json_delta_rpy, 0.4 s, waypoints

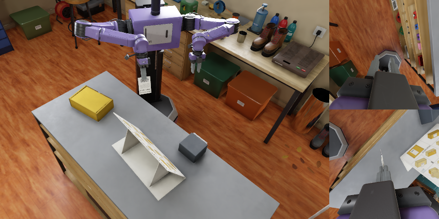R 444 -170 1042, 39 0 -92, 92 0 39, 0. L 428 175 1023, 14 0 -99, 0 -100 0, 29. Base. Camera 1576 -421 2065, -62 22 -75, 27 96 6

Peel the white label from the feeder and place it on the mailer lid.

{"right": {"position": {"x": 0.5, "y": 0.5, "z": -0.2}, "rotation": {"roll": -0.1, "pitch": 0.1, "yaw": 0.0}, "grip": 0.03}, "left": {"position": {"x": 0.7, "y": 0.9, "z": -0.7}, "rotation": {"roll": -0.1, "pitch": -0.6, "yaw": -0.1}}, "base": {"forward": -28.2, "left": 1.7, "turn_left": -7.0}}
